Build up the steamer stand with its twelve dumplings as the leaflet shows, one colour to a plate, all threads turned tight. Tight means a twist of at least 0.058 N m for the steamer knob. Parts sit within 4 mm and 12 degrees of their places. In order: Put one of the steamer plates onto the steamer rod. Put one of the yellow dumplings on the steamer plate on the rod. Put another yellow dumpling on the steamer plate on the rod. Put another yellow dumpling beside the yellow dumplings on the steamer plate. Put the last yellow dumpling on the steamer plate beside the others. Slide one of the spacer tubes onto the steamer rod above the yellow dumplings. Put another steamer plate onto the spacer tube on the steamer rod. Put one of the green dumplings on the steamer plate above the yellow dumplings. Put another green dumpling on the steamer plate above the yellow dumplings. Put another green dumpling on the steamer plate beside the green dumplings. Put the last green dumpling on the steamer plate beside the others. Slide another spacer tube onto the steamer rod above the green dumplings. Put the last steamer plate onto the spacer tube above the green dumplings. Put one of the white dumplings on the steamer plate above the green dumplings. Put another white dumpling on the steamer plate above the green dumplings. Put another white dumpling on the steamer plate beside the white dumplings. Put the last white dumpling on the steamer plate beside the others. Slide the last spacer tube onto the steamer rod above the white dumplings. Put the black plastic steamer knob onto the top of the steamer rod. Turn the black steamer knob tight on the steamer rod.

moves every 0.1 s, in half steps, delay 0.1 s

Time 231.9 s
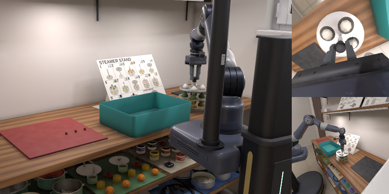C516 R568601699500600500409500459028e570515620

hold
hold
R500500498500500500510
R500500498500500500509
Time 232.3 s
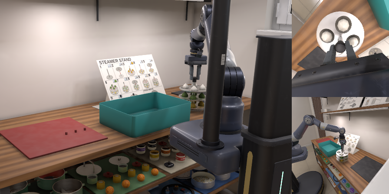C516 R568601699500600500405500468029e570515620

hold
R500498498
R500498498502492500500
R500498498502456500500
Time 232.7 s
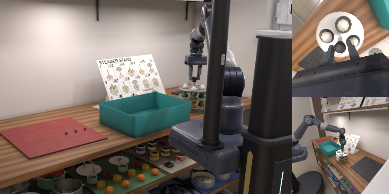C516 R568602699500600500406500467037e570515620

R500498498500416500500
R500498498500400500500
R500498498500396500500
R500498498500396500500
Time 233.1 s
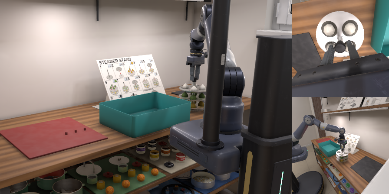C516 R568602699500600500442500418037e570515620

R500498498500394500500
R502498498500396500500
R502498498500394500500
R500498498500396500500
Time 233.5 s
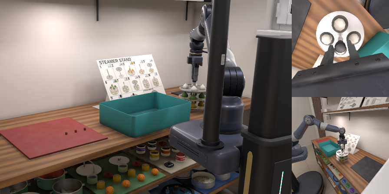C516 R568602699500600500519500402037e570515620

R500498498500394500500
R500498498500394500500
R500498498500394500500
R500498498500396502500
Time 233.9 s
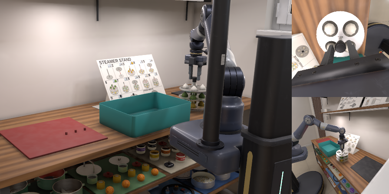C516 R568602699501600500584499446037e570515620

R500498498500396502500
R502498498502394500500
R500498498502394500500
R501498496500394500500
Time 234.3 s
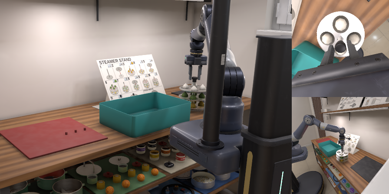C516 R568601699500600500597500523037e570515620

R500498498500396500500
R500498498502394500500
R500500498502396500500
R502498498500396498500
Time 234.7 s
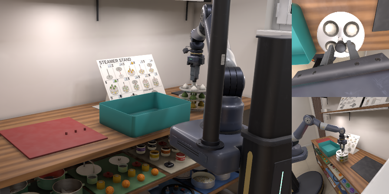C516 R568602699500600500551500586037e570515620

R502498498500394498500
R500498498500396500500
R500498498500396500500
R500498498502396500500
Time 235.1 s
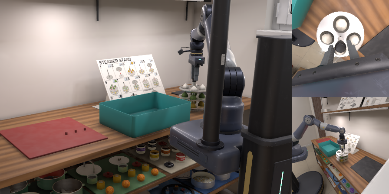C516 R568601699500600500473500596037e570515620

R500498498502396500500
R500498498500394500500
R500498498500400500500
R500498498500428500500
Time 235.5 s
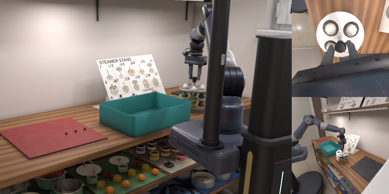C516 R568601699500600500412500548037e570515620

R500498498500462500500
R500500498500484500500
hold
hold
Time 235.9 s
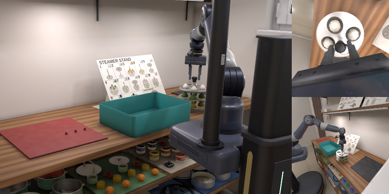C516 R568602699500600500403500523037e570515620

R500498498502500500463
hold
hold
hold
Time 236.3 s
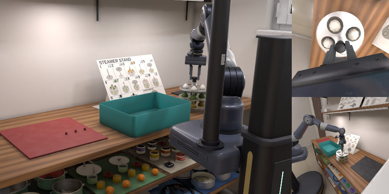C516 R568602699500600500403500523028e570515620

R500498498500508500500
R500498498500546500500
R500498498500586500500
R500498498500602502500
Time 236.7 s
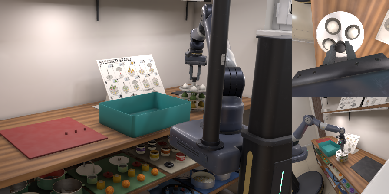C516 R568602699500600500411500546028e570515620

R500498498500606502500
R500498498500608502500
R500498498500606500500
R500498498500606500500
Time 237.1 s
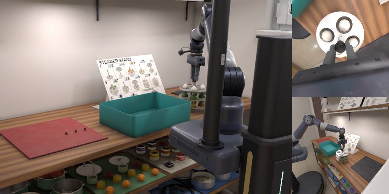C516 R568602699500600500471500596028e570515620

R500498498500608502500
R500498498500606502500
R501498496500608500500
R501498496500608500500
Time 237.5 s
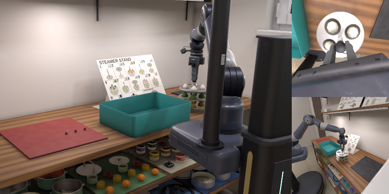C516 R568602699500600500550499586028e570515620

R501498496500606502500
R501498496498608502500
R501498496498608502500
R501498496500608502500
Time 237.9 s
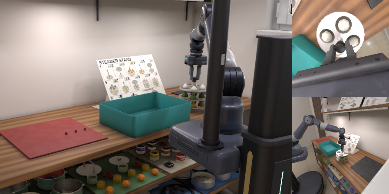C516 R568602699501600500595499532028e570515620

R501498496500606502500
R500498498500608502500
R500498498500606502500
R501498496500608502500
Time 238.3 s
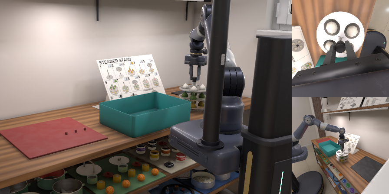C516 R568602699501600500583499444028e570515620

R501500496500606502500
R500500498500608502500
R500500498500608502500
R500500498500608502500
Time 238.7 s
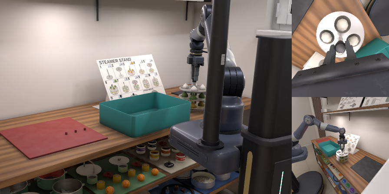C516 R568602699500600500515499401028e570515620

R500500498500606500500
R500500498500606500500
R500500498500608500500
R500500498500608500500
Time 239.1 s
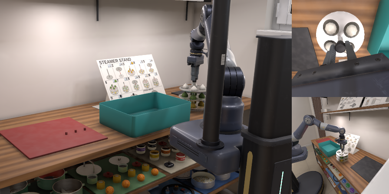C516 R568602699500600500439500421028e570515620

R500500498500600500500
R500500498500560500500
R500500498500522500500
R500500498500504500500
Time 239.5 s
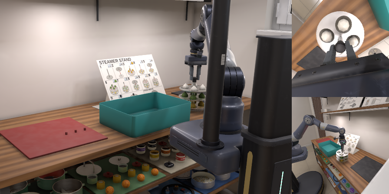C516 R568602699500600500405500468028e570515620

hold
R500500498500500500510
R500500498500500500509
hold
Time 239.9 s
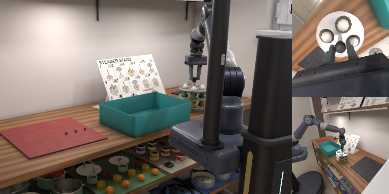C516 R568602699500600500405500468036e570515620

hold
R500498498500492500500
R500498498500454500500
R500498498500414500500
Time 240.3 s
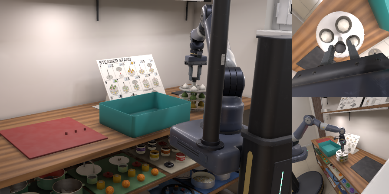C516 R568602699500600500408500462037e570515620

R500498498500396500500
R500498498502394500500
R500498498502394500500
R502496498500394500500
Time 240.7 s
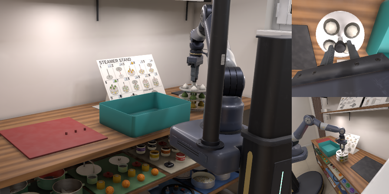C516 R568602699500600500461500408037e570515620

R500498498500392500500
R500498498500392500500
R500498498500394500500
R500498498500396500500
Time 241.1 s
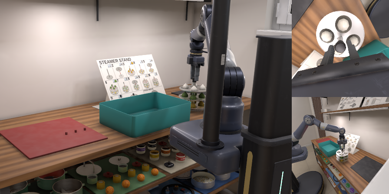C516 R568602699500600500541500409037e570515620

R500498498500394500500
R500498498500392500500
R500498498500392500500
R502498498500394500500
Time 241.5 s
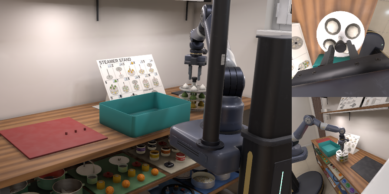C516 R568602699500600500595500467037e570515620

R502498498502394500500
R501500496502394500500
R501498496500394500500
R500498498500394500500
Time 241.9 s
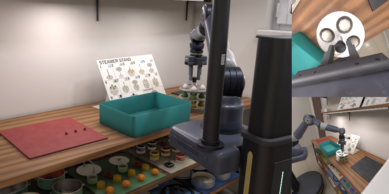C516 R568602699500600500589500546037e570515620

R500498500500394500500
R500498498500398500500
R500498498500426500500
R500498498502460500500
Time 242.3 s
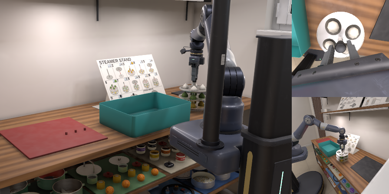C516 R568602699500600500532500595037e570515620

R500498498502484500500
R500498498500496500500
hold
R500498498500500500463
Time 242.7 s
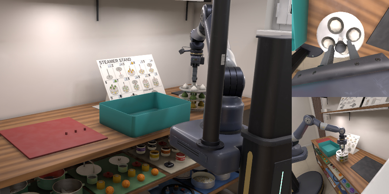C516 R568602699500600500521500598037e570515620

hold
hold
hold
R503500496500508500500
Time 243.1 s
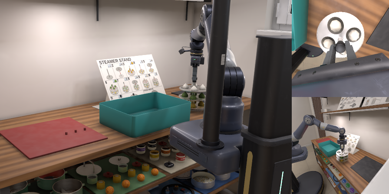C516 R568602699500600500521500598028e570515620

R503500496500544500500
R503500496500582500500
R501500496500600500500
R501500496500604500500
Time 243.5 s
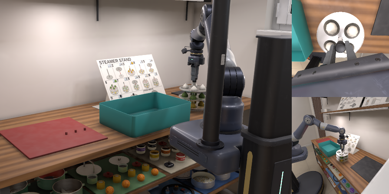C516 R568602699500600500558500581028e570515620

R501500496498604500500
R501500496498604500500
R501500496498604500500
R501500496500602500500
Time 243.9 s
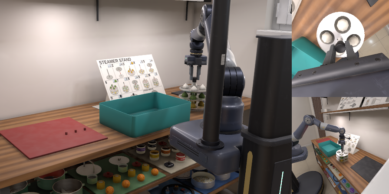C516 R568602700500600500599500515028e570515620

R501500496500602500500
R501500496500604502500
R499500496500604502500
R499500496500604502500
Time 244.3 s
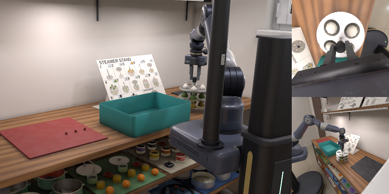C516 R568602699501600500581500441028e570515620

R499502496500600502500
R499502496500604502500
R499502496500604502500
R498502498500602502500
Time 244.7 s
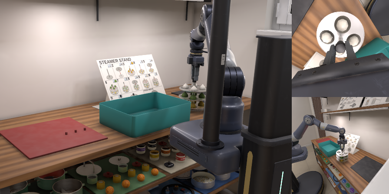C516 R568602699500600500516500401028e570515620

R498502498500602502500
R498502498500596500500
R498502498500560500500
R498502498500524500500
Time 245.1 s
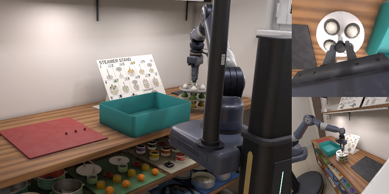C516 R568602699500600500448500414028e570515620

hold
hold
R500502498500502502522
hold
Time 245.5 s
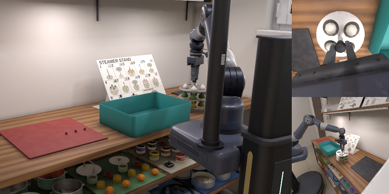C516 R568602699500600500445500417028e570515620

hold
hold
hold
hold
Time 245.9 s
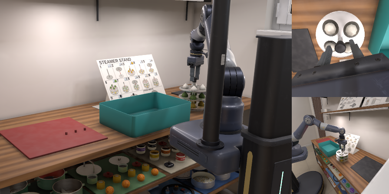C516 R568602699500600500444500417050e570515620

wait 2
R500484498
R501468496
R500446486
R502430474
R502420456
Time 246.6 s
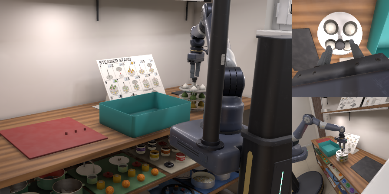C516 R568596698500600500444500417050e570513618

R502424444
R501442448
R502464460
R501482478
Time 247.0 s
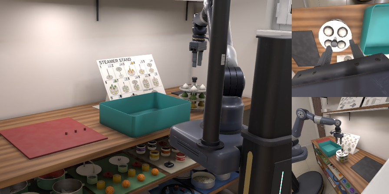C516 R568581688500600501444500417050e571501606

hold
hold
hold
hold
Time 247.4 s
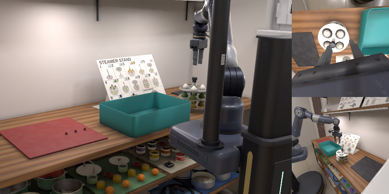C516 R568578685500600500444500417050e571499604

hold
hold
hold
hold
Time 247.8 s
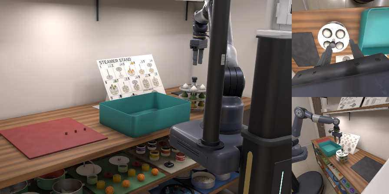C516 R568578685500600500444500417050e571499604

hold
hold
hold
hold
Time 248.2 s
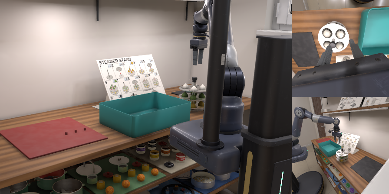C516 R568578685500600500444500417050e571499604

done
